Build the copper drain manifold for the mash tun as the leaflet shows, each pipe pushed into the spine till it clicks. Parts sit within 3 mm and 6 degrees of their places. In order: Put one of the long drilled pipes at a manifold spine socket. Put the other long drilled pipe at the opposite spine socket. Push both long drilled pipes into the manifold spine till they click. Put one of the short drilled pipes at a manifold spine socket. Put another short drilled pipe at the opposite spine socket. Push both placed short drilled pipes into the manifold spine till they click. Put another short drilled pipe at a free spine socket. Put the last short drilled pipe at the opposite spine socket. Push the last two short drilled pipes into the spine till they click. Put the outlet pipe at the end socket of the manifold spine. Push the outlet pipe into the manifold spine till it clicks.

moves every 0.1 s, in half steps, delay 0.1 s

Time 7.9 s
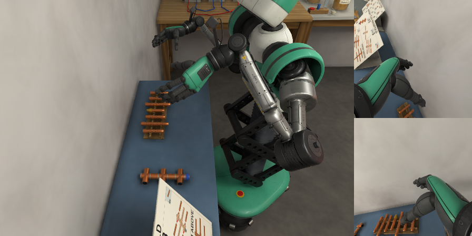C544 R480650537466541415406487531096t515488623i521606624m504606625r487607622l472604602e578694564 L487611409418542540533479592096t515512623i521394624m504394625r487393622l472396602e576636359

hold
R502492501e504492507 L502492501e490506505
R502476501e509472517 L504474501499500502500e476514516
R502460501e512452522 L502458499e469512526
R502454501e515444521 L502452499e467506532
R502458501e515444519 L500458500e466506536
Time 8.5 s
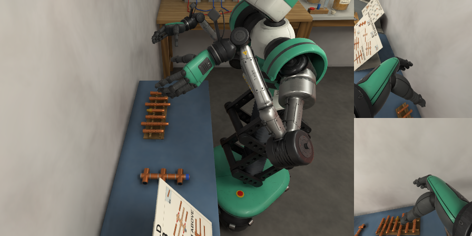C544 R481642537466541415406487531096t515488623i521606624m504606625r487607622l472604602e580686568 L488603409418541540534479592096t515512623i521394624m504394625r487393622l472396602e570638364

R500470500e514454517 L498470499e465516542
R496488501e511472514 L494488498e464532543
Re506490508 L494502498501498498500e472530531
hold
hold
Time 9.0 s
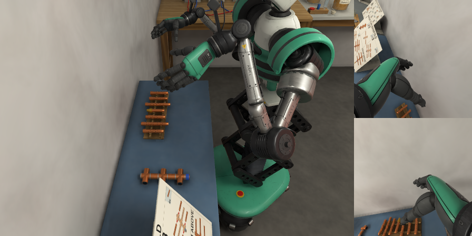C544 R480639537467541415406487531096t515488623i521606624m504606625r487607622l472604602e583679571 L487600409418542539533479592096t515512623i521394624m504394625r487393622l472396602e563643372

hold
hold
B500503500
B499508500
B498515500
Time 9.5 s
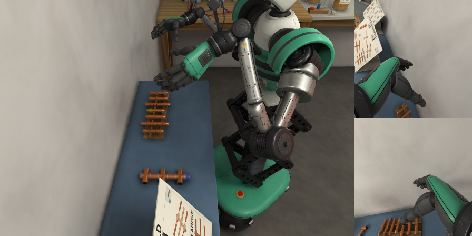C544 R480639536467541415406487531096t515488623i521606624m504606625r487607622l472604602e583679570 L487600409418542539533479592096t515512623i521394624m504394625r487393622l472396602e563643370

B497522500
B497528500
B496534500
B495540500
B494545500
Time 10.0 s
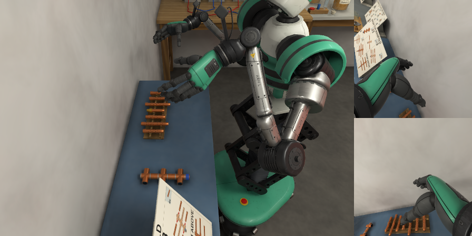C544 R485639520467541415406487531096t515488623i521606624m504606625r487607622l472604602e587679554 L492600393418542539533479592096t515512623i521394624m504394625r487393622l472396602e568643355

B494549500
B494552500
B494554500
B494556500
B493557500
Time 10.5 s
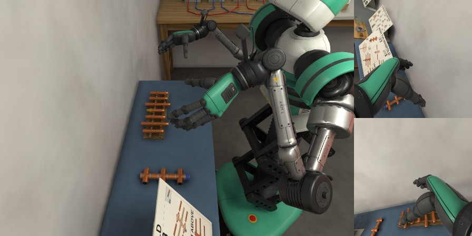C544 R492638493467541415406487531096t515488623i521606624m504606625r487607622l472604602e594679527 L500600365418542539533479592096t515512623i521394624m504394625r487393622l472396602e575643328

B493557500
B493556500
B494555500
B494552500
B494548500
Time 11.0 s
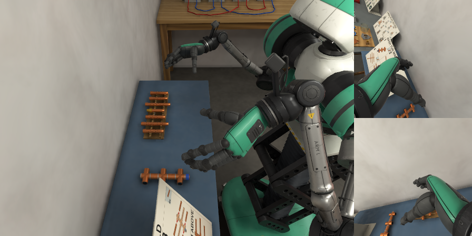C544 R500638464466541415406487531096t515488623i521606624m504606625r487607622l472604602e602679499 L508600336418542539533479592096t515512623i521394624m504394625r487393622l472396602e583643299

B495544500
B496539500
B496533500
B496527500
B497521500
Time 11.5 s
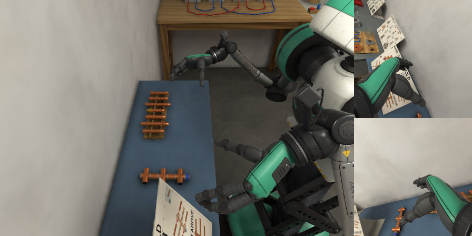C544 R506638445466541415406487531096t515488623i521606624m504606625r487607622l472604602e608679480 L513600317418542539533479592096t515512623i521394624m504394625r487393622l472396602e589643280

B498514500
hold
hold
R498502506
hold
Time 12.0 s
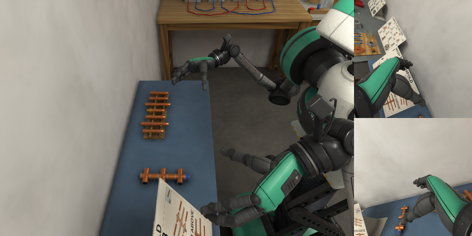C544 R506639442466541415406487531096t515488623i521606624m504606625r487607622l472604602e609679476 L514600315418542539533479592096t515512623i521394624m504394625r487393622l472396602e590643277

hold
hold
hold
hold
hold
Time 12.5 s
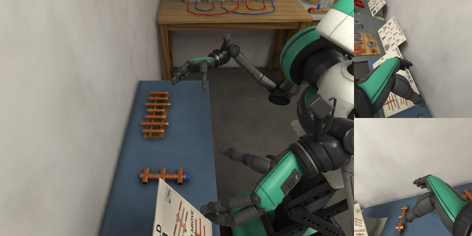C544 R507638442467541415406487531096t515488623i521606624m504606625r487607622l472604602e609679476 L514600314418542539533479592096t515512623i521394624m504394625r487393622l472396602e590643277

Lm500503500
Li498500500m500520498r500513502l500503502
Li496500500m500547483r501546492l502524507
Li495500500m502555459r502561468l506556494
Lm503538455r502548450l507560465
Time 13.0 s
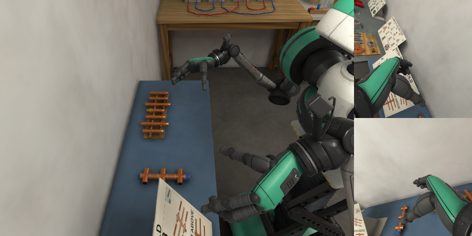C544 R507638442467541415406487531096t515488623i521606624m504606625r487607622l472604602e609679476 L514600314418542539533479592079t515512623i517394624m504442606r488440612l474425609e590643277

Li498500500m502514468r502520459l504536454
Ll501508468
Ll500499486
Lr500500494l501499494
Rm500497500
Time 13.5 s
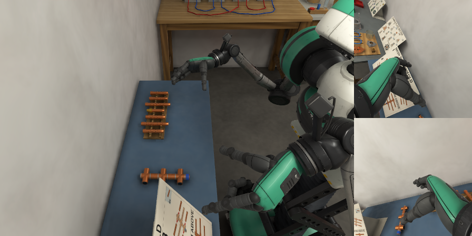C544 R507638442467541415406487531096t515488623i521606624m504606625r487607622l472604602e609679476 L514600314418542539533479592072t515512623i515394624m506456575r490460570l479461561e589643277

Ri498500500m500480498r500487501l500497502 Lr500500498
Ri496500500m500453483r500460494l502476507 Lr500500499
Ri495500500m502445459r502439468l506444494
Rm503462455r503450451l507440465
Ri498500500m502486468r502477458l504464454
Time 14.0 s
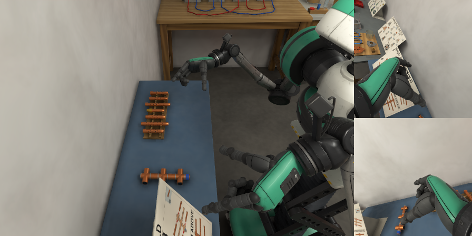C544 R507638442467541415406487531073t515488623i516605624m506546588r489544591l477547595e609679476 L514600314418542539533479592072t515512623i515394624m506456575r490460566l479461559e590643277

Rr501496479l501491465
hold
Rt500501500i500499500r500500494l501501495 Lt500499500i500501500
R496506505501504498500t500506501i500493501 L497506503498502499500t500494502i500506502e511496493
R492514514504510495500t500511501i500488501 L491518508492506498500t500489501i500511501e524490482
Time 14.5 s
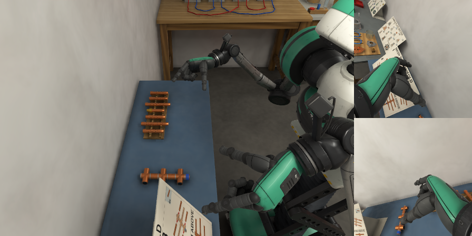C544 R506639442466542416406487532068t515490623i515602624m506544575r490540567l479539560e609679476 L514600315418542539534479592069t515510623i515396624m506456575r490460566l479461559e590643276

R482526526506518487500t500515501i500485501 L483536516486514498500t500485501i500515501e533496481
R472540538510528482500t500513500i500486500 L476554524480520496500i500512500e533510487
R462554549511538476500t500512500i500487500 L469572533474526496500t500490500i500511500e535518494
R455564560514546473500t500513500i500488500 L468586538468530497500t500488500i500512500e536526498
R453568565517548472500t500513500i500493500 L473596540463532497500t500488500i500511500e537530501
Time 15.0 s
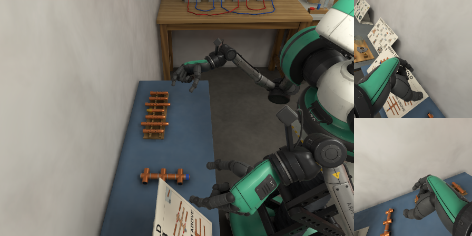C544 R498651454453555431418500557036t515511624i515580625m506544575r490540566l479539559e607679477 L507617322428554544551496586039t515491625i515418626m506456575r490460566l479461559e599645273

R451568567517550470500t500510500i500495500 L480598540463532497500t500490500i500511500
R449564566516550469500t500502500i500496500 L488600540463532499500t500491500i500512500
R446562567516550469500t500502500 L496600543462530501500t500491500i500505500
R444558569517552470500t500503499i500495499m500500499 L504600543461530503500t500494500i500503500
R443556573517552470500t500499500i499500500m500499500 L512600543461532503500t501489498i501514497m500500498r500499498l500500499e535502494
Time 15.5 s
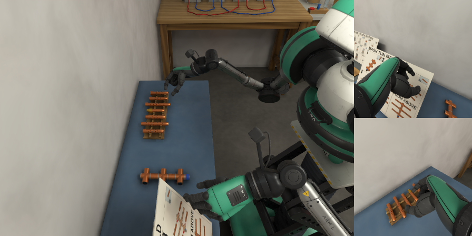C544 R484669474447577464452508587024t515520624i516573625m506544574r490540566l479539559e592677478 L505645333441570541573523564018t515476625i516431626m506456574r490460566l479461559e608650273

R446556567517550470500t500503500i500496500 L520598544460532503500t500498500i500503500m500501500r500499500l500500501e531500493
R451556560517550470500t501511498i501489498m500500498r500501498l500500498 L527596543459530504500t500492498i500507498m500500499r500500499l500501500e528504498
R462552545517546472500t500501500i500501500m500501500r500501500l500500501 L535594544458530506500t499502501i499494501m500500501r500500501l500500501e527508502
R472544529514540475500l500500501 L543592544456530508500e529510502
R485534516510530482500t499494501m500500501r500500501 L548588542456528508500i499495501e525514506
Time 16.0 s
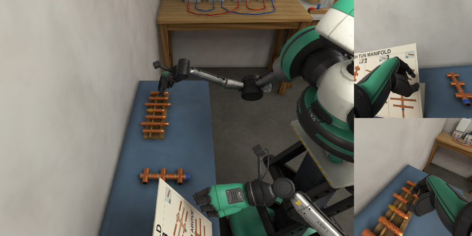C544 R473685489461592495494503600019t515523624i515571625m506544574r490541566l479539560e572671474 L514671344448581527585545527011t515472624i515435625m506456574r490460566l479461560e616652273

R492522506508520488500 L551582540460526509500t500501500
R500512500504512493500 L544574534466522509500
L534564525475518507500
R500500500 L521548515484510504500
L510532507494504500500
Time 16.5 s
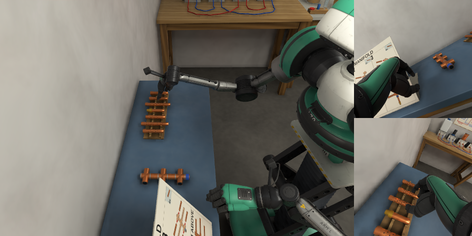C544 R472688490466594501505500600023t515521624i515573625m506544574r490540566l479539560e568669472 L524690351446583513584555498013t515473624i515433625m506456574r490460566l479461560e622656275

L503518503498502499500
hold
hold
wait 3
L499498498
hold
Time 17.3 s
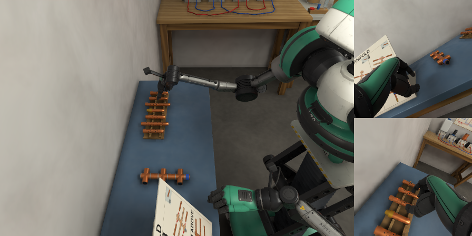C544 R472688490466594501505500600023t515521624i515573625m506544574r490540566l479539560e568669472 L524692352446583513584554496013t515473624i515433625m506456574r490460566l479461560e622657276

hold
R501504498
R499510498
R499518498
R499526498502498501500
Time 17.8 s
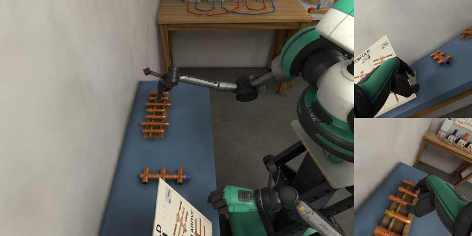C544 R472689489466594501505500600023t515521624i515573625m506544574r490540566l479539560e568670471 L524692351446583513584554496013t515473624i515433625m506456574r490460566l479461560e622657276

R497532497
R497534497
R499532498
R500528500
R500524500
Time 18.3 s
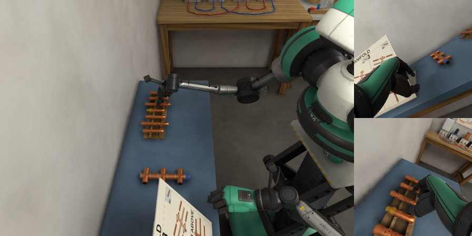C544 R471698489466594502504499600023t515521624i515573625m506544574r490540566l479539560e570671470 L524692351446583513584554496013t515473624i515433625m506456574r490460566l479461560e622657276

R500520500
R500514500
R500508500
hold
hold
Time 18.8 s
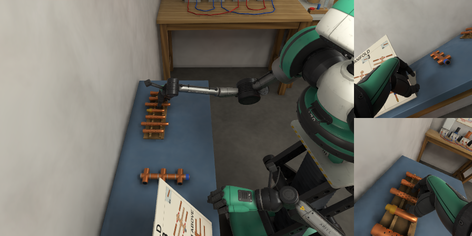C544 R471702489466594502504499600023t515521624i515573625m506544574r490540566l479539560e570672469 L524692351446583513584554496013t515473624i515433625m506456574r490460566l479461560e622657276

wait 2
Rt500503500i500498500
Rt500505500i500496500
Rt500505500
Rt500504500i500496500
R500498500498500499500t500504500i500496500
Ri500496500e500498508
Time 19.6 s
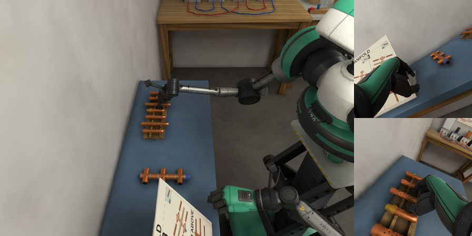C544 R471702489466594502504500600015t515526624i515569625m506544574r490540566l479539560e570672469 L524692351446583513584554496013t515473624i515433625m506456574r490460566l479461560e622657276

R500500500t500504500i500496500
Rt500504500i500496500
Ri500496500
Rt500504500i500496500
Rt500499500i500496500
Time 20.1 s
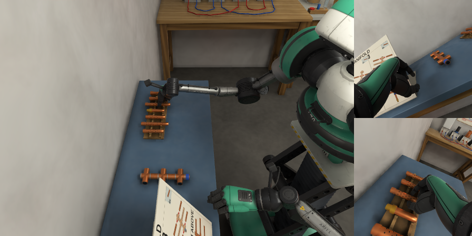C544 R471702489466594501504500600007t515531624i516563625m506544574r490540566l479539560e570672470 L524692351446583513584554496013t515473624i515433625m506456574r490460566l479461560e622657276

Ri500495500
Ri501495500
R500498500t500504499i500498499
R500492500t501510497i501494497m500500498r500500498l500500498
R501486498t501516496i502489496m500500497r500500497l501500497
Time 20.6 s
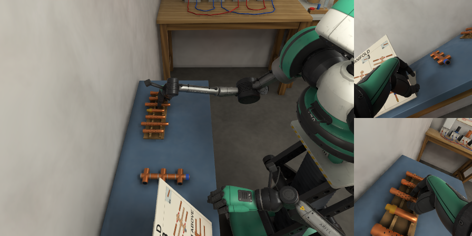C544 R471702489466594501504500600006t515531624i516559625m506544574r490540566l479539560e570672470 L524692351446583513584554496013t515473624i515433625m506456574r490460566l479461560e622657276

R500476492500496500500i502487495m500500497r500500497
R502468480502490501500m500500497r500500497l501501497
R504464457501480502500m500500497r500500497
R505464435501472502500m500500497r500500497l500500498
R506470412503464503500m500500497r500500497l500500498
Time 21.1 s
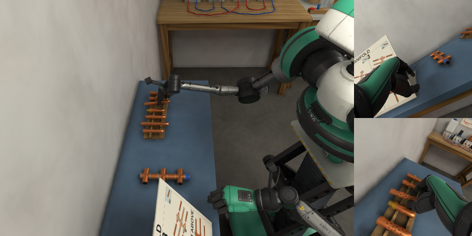C544 R471694482465594498493500600003t515533624i516558625m506544569r490540561l479540555e571672471 L524692351446583513584554496013t515473624i515433625m506456574r490460566l479461560e622657276

R506480395504460501500e514508496
R507490385502460501500m500500497r500501497l500501498e511508493
R508494383501460502500
R508500381501460502500t502513496m500500497r500501498l500501498
R508500381501462502500
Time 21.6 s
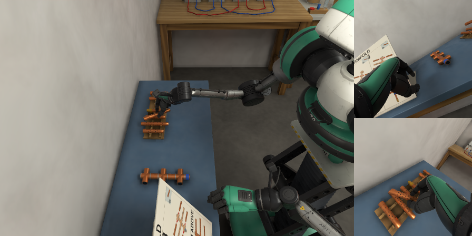C544 R473690453465593488459496591003t515533624i516558625m507544565r490541558l478541552e574675467 L524692351446583513584554496013t515473624i515433625m506456574r490460566l479461560e622657276

R506500383501462502500
R506498383501462502500m500501499r499501499l500501499e492502479
R508498383503462503500e490500478
R508498383503462503500e487500473
R508500381501462502500e486500469
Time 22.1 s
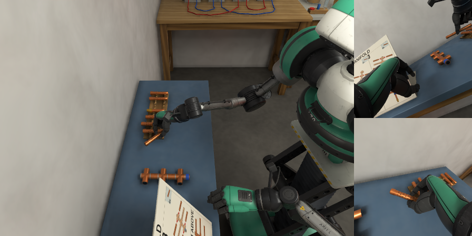C544 R475690421469593480430492571004t515533624i516558625m507545563r490542556l478542551e572676460 L524692351446583513584554496013t515473624i515433625m506456574r490460566l479461560e622657276

R506500381501462502500e483498466
R506500383501462502500e482496463
R508500383501462502500e480494463
R507502385501460502500e477490466
R507508387501460502500e467480478
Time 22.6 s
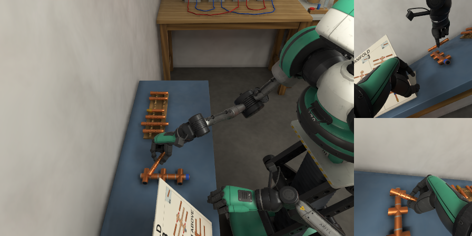C544 R477691389476593472410489542004t515533624i516558625m507545563r490542556l478542551e566675450 L524692351446583513584554496013t515473624i515433625m506456574r490460566l479461560e622657276

R504522397503460503500e465478483
R502534409503462503500e465474492
R502542430501466502500e475482493
R502542451499474502500e490490493
R502534471498484499500e498498493
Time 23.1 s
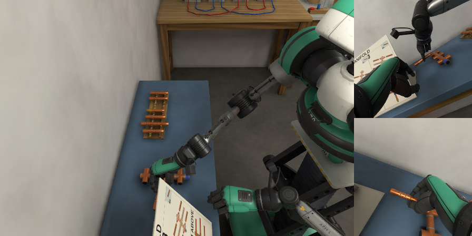C544 R478699364484593468401486510004t515533624i516558625m507545563r490542556l478542551e559670446 L524692351446583513584554496013t515473624i515433625m506456574r490460566l479461560e622657276

R499518489500492500500
R501510498
R500502500
hold
hold
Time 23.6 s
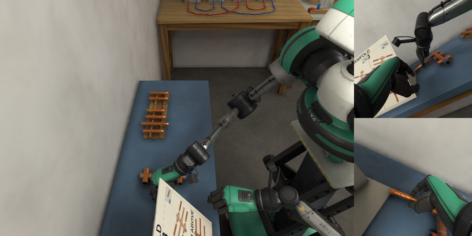C544 R478702361486593467401486504004t515533624i516558625m507545563r490542556l478542551e559669446 L524692351446583513584554496013t515473624i515433625m506456574r490460566l479461560e622657276

hold
R501500504496500501500
R502502507491498502500
R503506511487498500500
R504506514484498499500
R505504512485498500500
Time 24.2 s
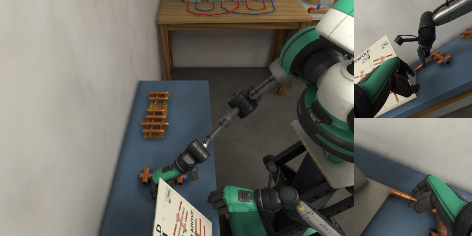C544 R479703363486591460401486504004t515533624i516558625m507545563r490542556l478542551e562671450 L524692351446583513584554496013t515473624i515433625m506456574r490460566l479461560e622657276

R503504509489500501500
hold
hold
hold
hold
R499500502
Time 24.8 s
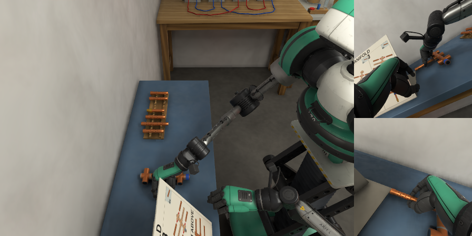C544 R479704364485588454401486505004t515533624i516558625m507545563r490542556l478542551e563672452 L524692351446583513584554496013t515473624i515433625m506456574r490460566l479461560e622657276

R500500506
R498500512
R500500515
R502498515
R502498513
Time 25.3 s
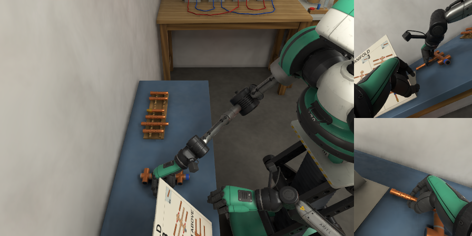C544 R479704367485588455401486505004t515533624i516558625m507545563r490542556l478542551e564672454 L524692351446583513584554496013t515473624i515433625m506456574r490460566l479461560e622657276

R501498511
Rt502514496i502488496r500501500
R500500500
hold
hold
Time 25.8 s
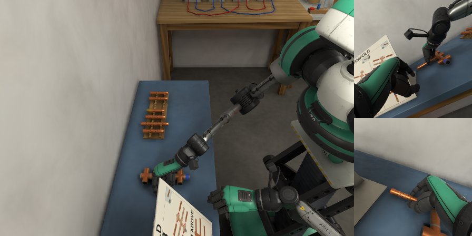C544 R479704368485588455401486505004t515533624i516559625m507545563r490543556l478542551e564672455 L524692351446583513584554496013t515473624i515433625m506456574r490460566l479461560e622657276

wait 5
R500498500t501507498i501494498
R500496500t500499500i500499500
R500494500i500501500
R502492501500498500500t500499500i500501500
R500482506504494501500t500499500i500502500
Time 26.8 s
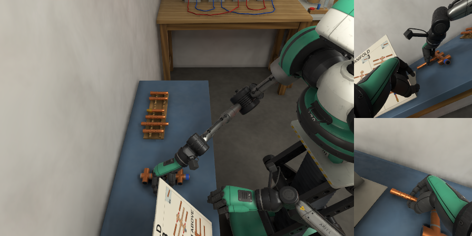C544 R479703368485588454401486505006t515532624i516560625m507545563r490543556l478542551e564672455 L524692351446583513584554496013t515473624i515433625m506456574r490460566l479461560e622657276

R497470516507490504500t500497500i499504500m500500501
R495456532514480508500t500491500i499509500m500498503r500499502l500498503
R493450550521470515500t500490500i500511500m500499504r500498506l500499503
R491450570526460518500t500492500m500499507r500499504l501498506
R490460589530454519500i500504500m500500506l501499503
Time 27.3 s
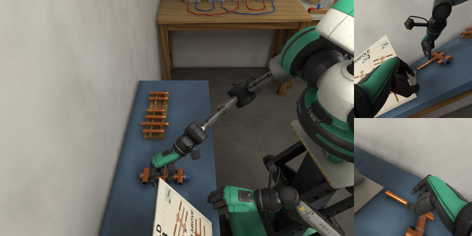C544 R478693376485592463404478485019t515523624i515571625m507544566r490541560l478541553e560665468 L524692351446583513584554496013t515473624i515433625m506456574r490460566l479461560e622657276

R487472605532452520500m499500506r500500502e493430600
R486486615532452520500l500500502e504424599
R487494621530452519500r500500502
R486496623530452519500m500500501r500500502
R487498626531454522500r500500502l501500502
